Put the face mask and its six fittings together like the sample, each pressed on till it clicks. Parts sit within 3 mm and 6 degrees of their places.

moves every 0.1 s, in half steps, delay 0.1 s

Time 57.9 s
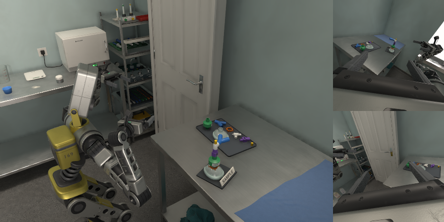C530 R466667528540508591592493460110e463731464 L431665619583514446447490416110e362720675

hold
R500496500 L500496500
R500486500e500486500 L500486500e500486500
R500474500e500474502 L500474500e500474500
R500464500e500464502 L500462500e498462500
R500454500e500454498 L500454500e502454500
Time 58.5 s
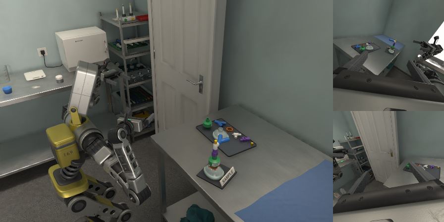C530 R466662528540508591592493460110e463726464 L431659619583514446447490416110e363715675

R500446500e499446494 L500448500e504448501
R500448500e499448494 L500450500e504450501
R500458500e500458500 L500458500e500458500
R500460500e500460500 L500458500e500460500
R500462500e500462502 L500460500e500460500
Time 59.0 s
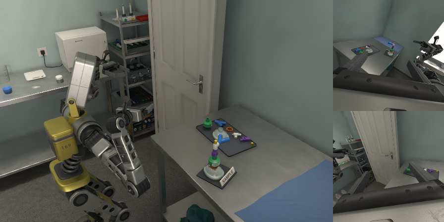C530 R466649528540508591592493460110e462712463 L431646619583514446447490416110e363702675

R500462500e500462502 L500462500e498462500
R500458500e500458500 L500458500e500458500
R500458500e500458500 L500458500e500458500
R500458500e500458500 L500458500e500458500
R500460500e502460502 L500460500e498460500
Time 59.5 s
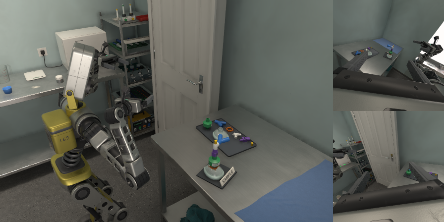C530 R466639528540508591592493460110e462704463 L431636619583514446447490416110e363693675

R500460500e500460502 L500460500e498460500
R500460500e502462502 L500462500e498460500
R500466500e501468506 L500468500e496466499
R500480500e501480506 L500480500e496478499
R500492500
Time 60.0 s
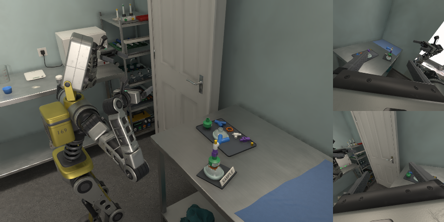C530 R466629528540508591592493460110e463692464 L431626619583514447447490416110e362682675

L500498500
hold
hold
hold
B500500498
B500500492
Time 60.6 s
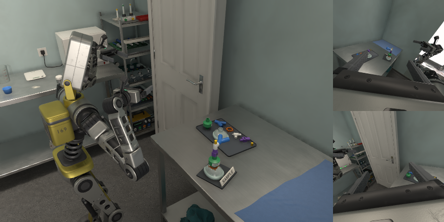C530 R466628528540508591592493460110e463692464 L431626619583514446447490416110e362681675

B500500483
B500500474
R500500498 B500500466
B500500458
B500500451
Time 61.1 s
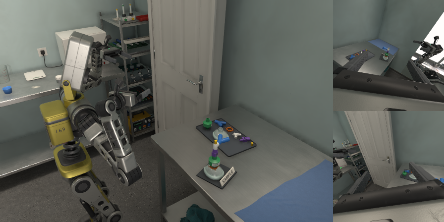C530 R463628519548508587588493452110e456692457 L437626613578514439440490421110e372681675

B500500445
R498500498 L500500498 B500500439
B500500433
B500500428
B500500424
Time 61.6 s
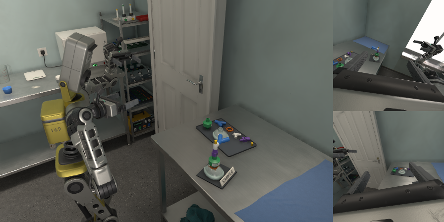C530 R452628496569508572573493432110e428692437 L451626593560514421422490439110e405681669

L500498500 B500500421
B500500419
B500500418
L500500500 B500500418
B500500418
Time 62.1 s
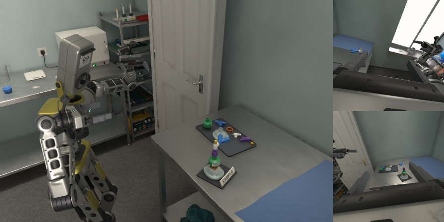C530 R432628473587508548549493413110e391692425 L460626566533514407407490465110e440681653

B500500420
L500500500 B500500422
B500500425
B500500429
B500500434
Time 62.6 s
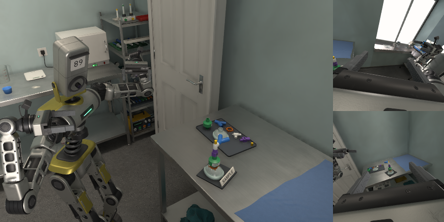C530 R407628458597508521521493403110e354692424 L461626539505514401401490493110e466681628

B500500440
B500500446
R502500500 B500500453
B500500460
B500500468
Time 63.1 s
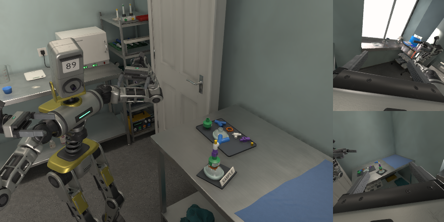C530 R388628452600508501502493400110e329692429 L457626521486514402401490513110e479681607

L502500502 B500500476
B500500484
R502500500 L502500502
B505500502
B515500510
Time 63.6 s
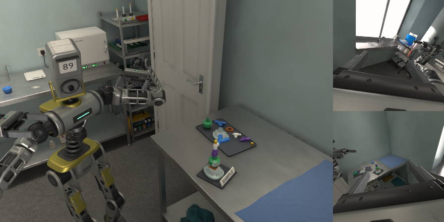C530 R384628451600508497497493400110e324692431 L455626517481514403402490518110e483681602

R504500499 B529500518
B541501526
B551502533
B558502537
R504500501 B562502540
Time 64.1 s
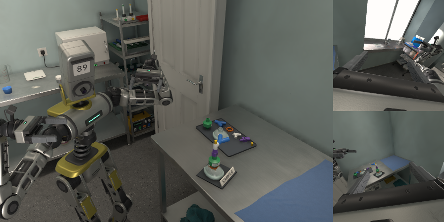C530 R409628443600508505506493400110e346692419 L475626515490514401401490509110e492681602

B563502541
B562503541
B559502538
L500500502 B552502534
B543501528
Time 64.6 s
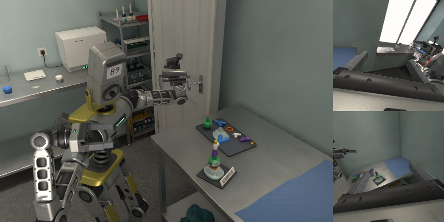C530 R459629434597508521522493403110e404692399 L511626515506514401401490493110e516681604

B532501521
B519500512
R494498499 B507500505
hold
hold
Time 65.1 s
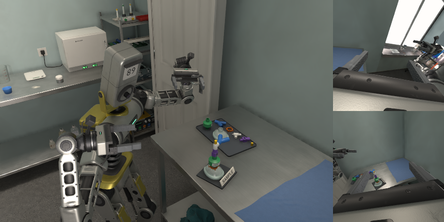C530 R471628433596508526526493404110e419692395 L520626516510514401401490489110e521681605

hold
R502502500
hold
hold
L502502502
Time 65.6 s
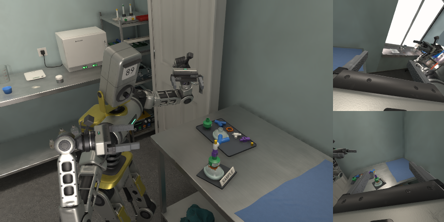C530 R471628433596508526526493404110e419692395 L520626516510514401401490489110e521681605

L508512510503496503500
L516528520509492508460
L529554537516486512460
L542576554521482515460
L549588566525476518475
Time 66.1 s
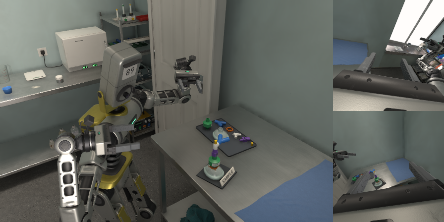C530 R471628433596508526526493404110e419692395 L525634522517523404403485480070e518683610

L552594571526472520500
L554596571528468522500
L554598571528464522500
L554598573530460521500e444492549
L553596575531458519500e450486540
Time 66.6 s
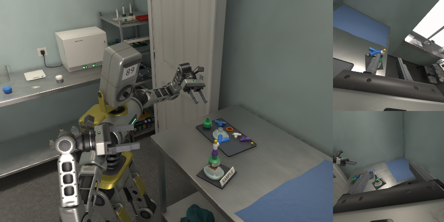C530 R471628433596508526526493404110e419692395 L541663544537553424420476445045e499686631

L553594575529456518500
L553594575527454518500
L551594576525454516500
L551592576524456511500
L551592576523458509500
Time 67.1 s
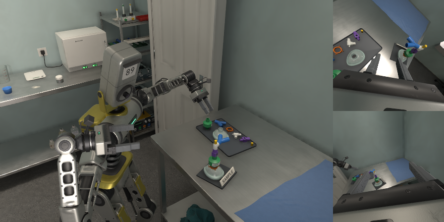C530 R471628433596508526526493404110e419692395 L554686562551573455450482415045e490682637

L550592574521460509500
L548590570519464506500
L545586565516468503500
L538574553512474501500
L528560539510482500500
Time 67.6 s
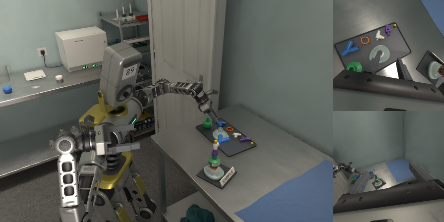C530 R471628433596508526526493404110e419692395 L567710581556581486482496402045e487683639

L518542522506488501500
L510526510504492501500
L505512503
hold
hold
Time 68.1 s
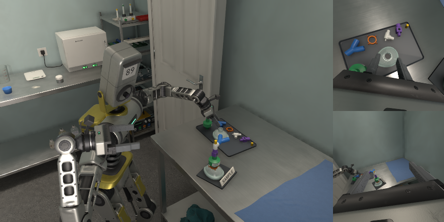C530 R471628433596508526526493404110e419692395 L571719586557582495491500400045e488687637

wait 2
L504506499500498500500
L508516500
L515530499
L519538498
L517538497
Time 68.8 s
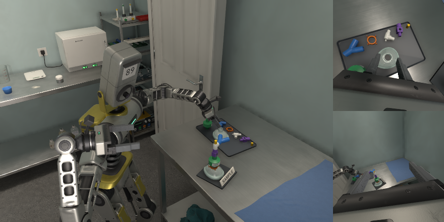C530 R471628433596508526526493404110e419692395 L573723585557582495491500400045e489691635

L513534497498500498500
L508526500
L504516499
hold
L500502500
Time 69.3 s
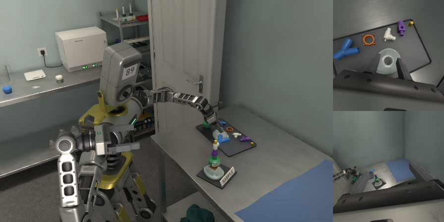C530 R471628433596508526526493404110e419692395 L575730585558582495491500400045e489694634

L500500502500500500460
L500500502500500500460
L500500500500500500470
hold
hold
hold
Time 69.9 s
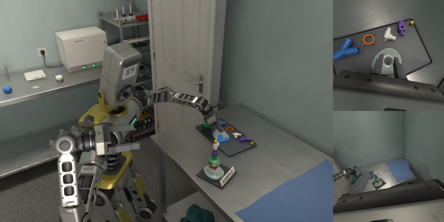C530 R471628433596508526526493404110e419692395 L575730585558582495491500400027e489694634

L500488500
L499474496
L490454481
L478444460500502500500
L459458432500508500500
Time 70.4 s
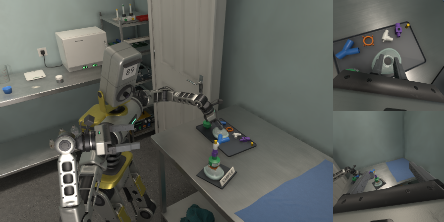C530 R471628433596508526526493404110e419692395 L574723582558581495491500400027e490693634

L446484407500510502500
L441504395500512502500
L440514397500512500500
L446530409500510500500
L456542427500506500500
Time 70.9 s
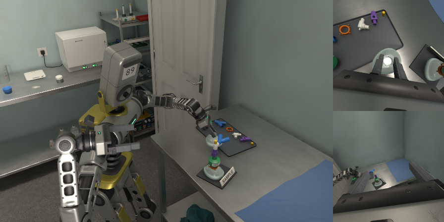C530 R471628433596508526526493404110e419692395 L558723555556582489481500402027e499704622

L474542458500504500500
L491534486
L500524498
L502516502
hold
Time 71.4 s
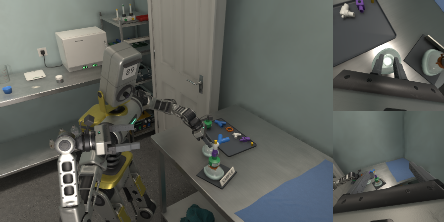C530 R471628433596508526526493404110e419692395 L555731549556582488479500402027e498708619

hold
hold
L500500500500500500513
hold
hold
hold
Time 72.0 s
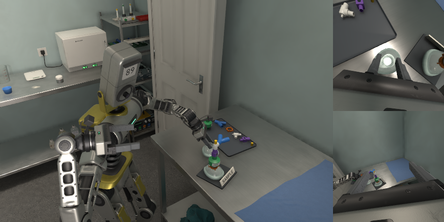C530 R471628433596508526526493404110e419692395 L555731549556582488479500402040e498708619

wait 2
L496490501
L493474503
L492452510500498500500
L495436525500494500515
L520448560500488502500
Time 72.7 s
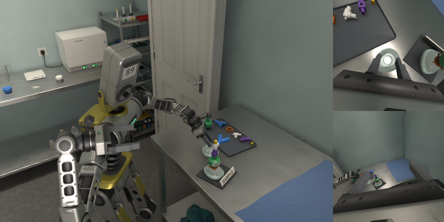C530 R471628433596508526526493404110e419692395 L553724551556582489480500402040e499705621

L551472589500480502500
L568494603500476502500
L572506603500474502500
L574512602502472500500
L575518600502470498500
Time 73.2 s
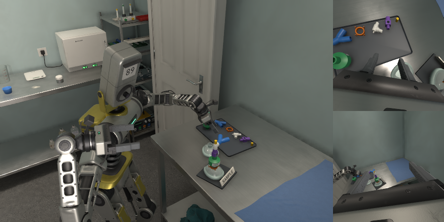C530 R471628433596508526526493404110e419692395 L568719576556583500501499400055e495696629

L574522596500472498500
L569524590500476498500
L560526574500484498500
L547528555500488498500
L532526533
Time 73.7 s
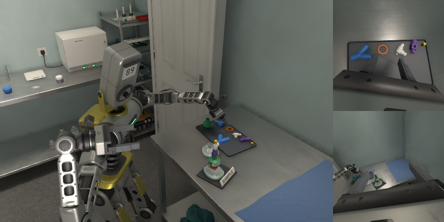C530 R471628433596508526526493404110e419692395 L585725598555583511521499402055e495696629

L517520516500496498500
L507510506
hold
hold
hold
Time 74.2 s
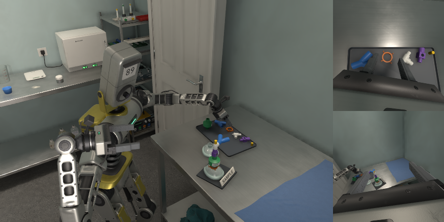C530 R471628433596508526526493404110e419692395 L589729603556582513524499403055e496698628

hold
L502508500
L506520501502500500500
L512536503502502500500
L516546503
L514546503
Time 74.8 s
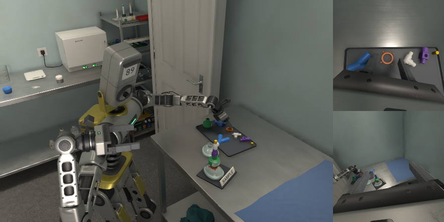C530 R471628433596508526526493404110e419692395 L592736603556582514524500403055e496700626

L510536502
L508524502
L506516501
hold
hold
